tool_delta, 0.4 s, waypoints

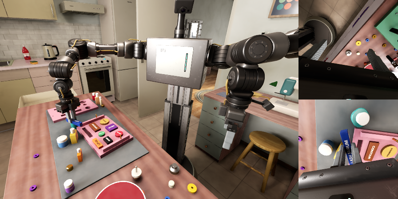R -434 461 690, 0 100 0, 44 0 90, 17. L 285 330 411, 0 100 0, -46 0 -89, 110. Base. Camera 1413, 1 43 90, 100 -2 0

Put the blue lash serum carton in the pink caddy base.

R449524528500500534496 L500500500 B500500500
